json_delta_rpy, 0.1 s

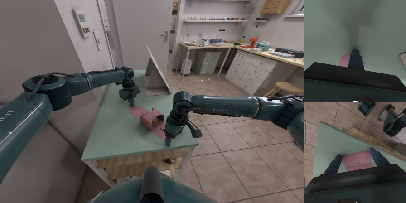R 379 -103 12, 0 0 -100, -72 70 0, 86. L 607 130 17, 0 0 -100, 71 -70 0, 0. Base. Head 0 39. Camera 115 0 439, 78 0 -63, 0 -100 0

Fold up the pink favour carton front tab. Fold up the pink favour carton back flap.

{"right": {"grip": 0.74}, "left": {"position": {"x": -2.6, "y": -2.8, "z": -0.6}}}
